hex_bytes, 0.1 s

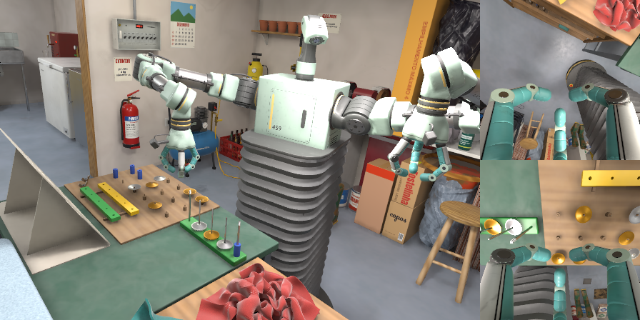R -155 447 994, 0 100 -1, -23 1 97, 31, tips 0 -24 133, 21 12 132, -20 12 133. L 423 292 726, 0 100 0, -99 0 -11, 31, tips 0 23 132, 20 -12 133, -20 -12 133. Base. Camera 1410, 3 36 93, 100 -8 0

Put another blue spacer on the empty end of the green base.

87B907850800800800C828008008008008008008008008007FD8037FF800800800C88800800800800800800800800800800800800
